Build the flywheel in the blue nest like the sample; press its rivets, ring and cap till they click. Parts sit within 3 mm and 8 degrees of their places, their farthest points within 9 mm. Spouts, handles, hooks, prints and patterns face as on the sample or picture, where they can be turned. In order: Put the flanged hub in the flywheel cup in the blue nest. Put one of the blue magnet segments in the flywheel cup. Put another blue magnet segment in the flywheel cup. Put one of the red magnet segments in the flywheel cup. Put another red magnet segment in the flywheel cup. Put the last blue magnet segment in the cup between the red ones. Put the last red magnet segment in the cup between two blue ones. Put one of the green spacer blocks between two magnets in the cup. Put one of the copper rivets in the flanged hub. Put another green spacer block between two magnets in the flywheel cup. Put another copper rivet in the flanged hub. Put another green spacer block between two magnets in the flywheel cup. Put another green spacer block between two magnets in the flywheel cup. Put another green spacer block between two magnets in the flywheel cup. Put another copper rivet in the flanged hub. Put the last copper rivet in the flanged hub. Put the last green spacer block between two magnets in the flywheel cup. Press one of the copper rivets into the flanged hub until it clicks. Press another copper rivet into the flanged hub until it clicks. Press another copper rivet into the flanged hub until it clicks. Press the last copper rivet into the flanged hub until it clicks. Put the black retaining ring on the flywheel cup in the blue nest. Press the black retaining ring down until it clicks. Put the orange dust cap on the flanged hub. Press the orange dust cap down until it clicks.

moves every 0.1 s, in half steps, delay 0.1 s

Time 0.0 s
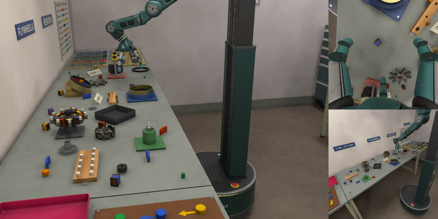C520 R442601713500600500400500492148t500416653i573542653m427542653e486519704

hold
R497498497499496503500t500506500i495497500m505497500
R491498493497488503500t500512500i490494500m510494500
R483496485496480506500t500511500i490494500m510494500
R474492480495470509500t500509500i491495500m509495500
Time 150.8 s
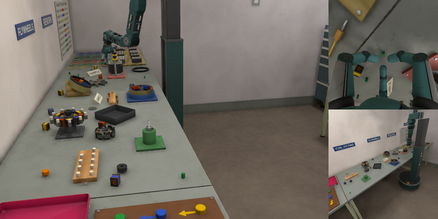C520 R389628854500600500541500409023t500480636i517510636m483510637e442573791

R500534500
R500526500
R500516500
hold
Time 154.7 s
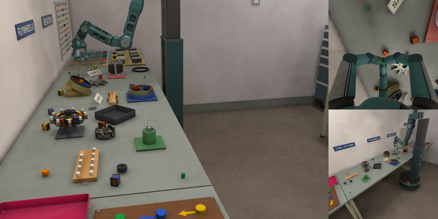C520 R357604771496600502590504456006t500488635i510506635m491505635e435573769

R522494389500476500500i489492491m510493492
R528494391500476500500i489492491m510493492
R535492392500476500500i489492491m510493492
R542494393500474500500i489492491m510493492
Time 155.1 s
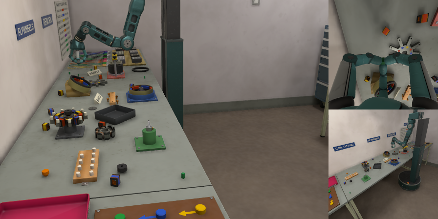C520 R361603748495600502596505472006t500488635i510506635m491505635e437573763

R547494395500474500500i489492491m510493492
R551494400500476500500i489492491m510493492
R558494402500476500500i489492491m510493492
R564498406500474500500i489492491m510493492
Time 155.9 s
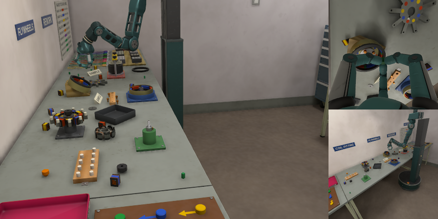C520 R384601707493600502599507508006t500488635i510506635m491505635e444573753

R589502428502474499500i490492491m509493492
R594506434502474499500i490491491m509493492
R595516442502476499500i490491491m509493492
R596528449502476499500i490491491m509493492
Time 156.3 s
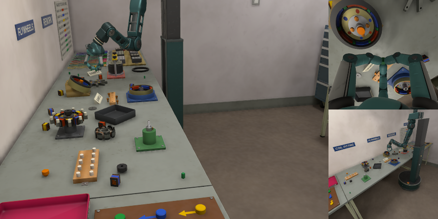C520 R403602692492600503596507526006t500488635i510506635m491505635e450573749

R598534454500476500500i490491491m509493492
R600536460502474499500i490491491m509493492
R603536465502474499500i490491491m509493492
R605536471502476499500i490491491m509493492
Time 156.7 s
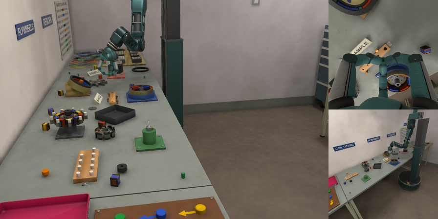C520 R423608682491600503590507543006t500488635i510506635m491505635e456574749

R606536479502476499500i490491491m509492492
R601534483502476499500i490491491m509492492
R582528489502480499500i490491491m509492492
R559520495501486497500i490491491m509492492
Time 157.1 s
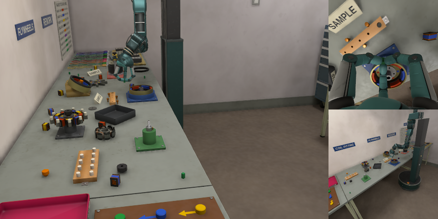C520 R445616677490599504581506558006t500488635i510506635m491505635e462574750

R530510498i490491491m509492492
Ri490491491m509492492
R500500500i490491491m509492492
R500500500500500500500i490491491m509492492
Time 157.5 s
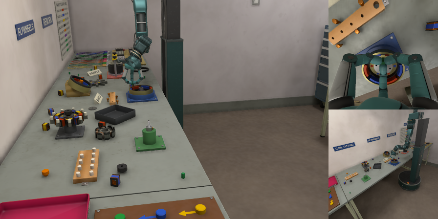C520 R453618676490599503577505563006t500488635i510506635m491505635e464574750

R500500500i490491491m509492492
Ri490491491m509492492
Ri490491491m509492492
Ri490491491m509492493
Ri490491491m509492493
R498510501i490490491m509492492
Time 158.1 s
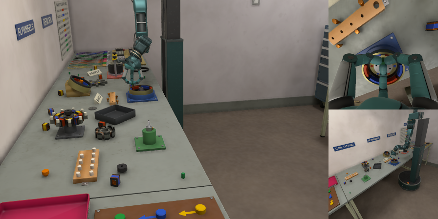C520 R453618676490599503577505563006t500488635i510506635m491505636e464574750

R497520499i490490491m509492492
R497520499i490490491m509492492
R497514499i490490491m509492492
R498510501i490490491m509492492
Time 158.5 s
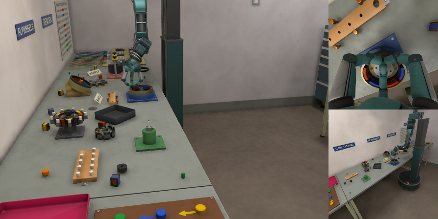C520 R452622676490599504577505563006t500488635i510506635m491505636e464574750

R499508503i490490491m509492492
R499506503i490490491m509492492
R498506501i490490490m509492492
Ri490490490m509492492
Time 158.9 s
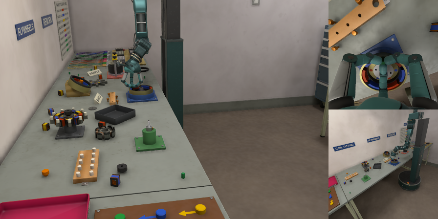C520 R452623676490599504577505563006t500488635i510506635m491505636e463574751

Rt500508494i490490490m509492492
Ri490490490m509492492
Ri490490490m509492492
Rt500506496i492493493m507494494
Rt500502499i497497498m502498498
Rt500499500i501500500m499500500
Rt500498500
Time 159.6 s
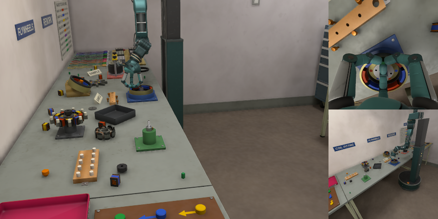C520 R452624676490599503577505563006t500488635i510506636m491505636e463574751

Rt500498500i502501500m498501500
Rt500498500i502501500m498501500
Rt500495500i505503500m493504500
hold
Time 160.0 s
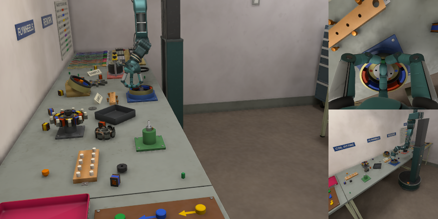C520 R452624676490599504577505563012t500485635i513507636m489506636e463574751

Rt500497501
Ri502501501m496502501
R500498500t500499501
R500496500m496502502
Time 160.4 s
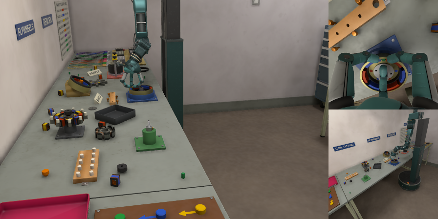C520 R451623676490599503577505563021t500481636i517510636m484509635e463574751

R500494500
R500494500
Rm500500501
Rm501499500
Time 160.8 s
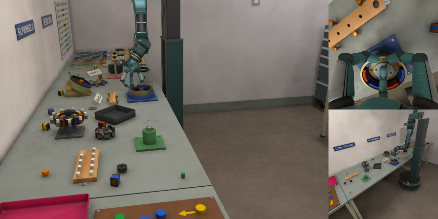C520 R452622676490599503577505563024t500480636i517510637m481511637e463574751

hold
R500496500t500501500m502499499
R493482494
R481470486499500498500
R456474467498502496500
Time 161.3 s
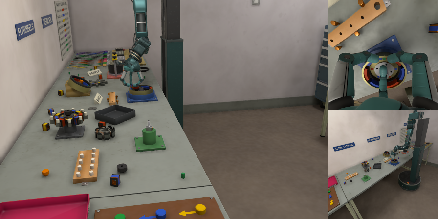C520 R451620676490599503577505563022t500481636i517510637m483510637e463574750

R431486449498504494500
R419500441497506493500
R416512440497506493500
R419524441497506493500
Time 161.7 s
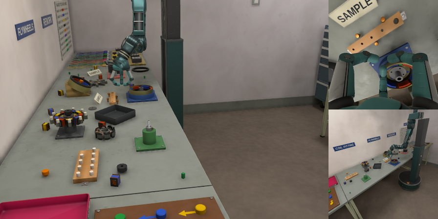C520 R437618665495600502579503561022t500481636i517510637m483510636e459571742

R425530445495506493500
R440530456496504495500
R459522470497504497500
R479512485
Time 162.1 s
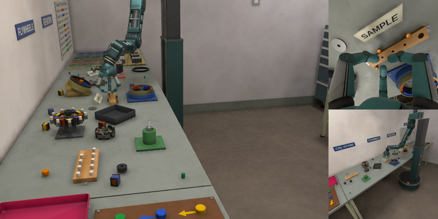C520 R423624655500600501581500558022t500481636i517510637m483510636e452566730

hold
hold
hold
hold
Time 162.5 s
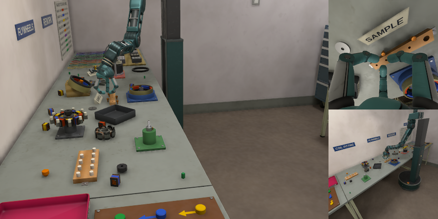C520 R421625654500600500582500557022t500481636i517510637m483510636e450564728

hold
R500516500
R503532501
R503536501
R502528499
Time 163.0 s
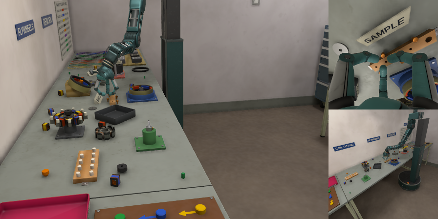C520 R421628654500600500582500557022t500481636i517510637m483510636e451564728

R500520500
R498514501
hold
R500502500
